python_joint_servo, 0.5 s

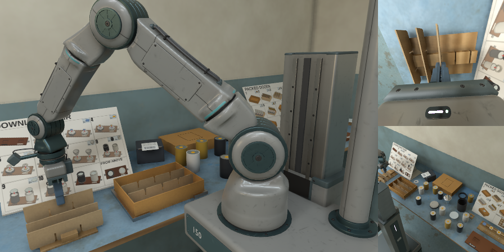R joints 43 41 -9 97 9 43 -56, 412 -407 72, 0 1 -100, -1 -100 -1, 2. Torso joints 519. Base. Camera 468 363 469, -53 -80 -27, -83 56 -3
arm.servo_j([0.749, 0.723, -0.155, 1.695, 0.159, 0.746, -0.972])
arm.gripper.move(0.002)
torso.move(0.519)
base.move(0.000, 0.000, 0.000)

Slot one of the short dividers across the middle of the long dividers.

arm.servo_j([0.755, 0.570, -0.241, 1.822, 0.194, 0.783, -0.806])
arm.gripper.move(0.000)
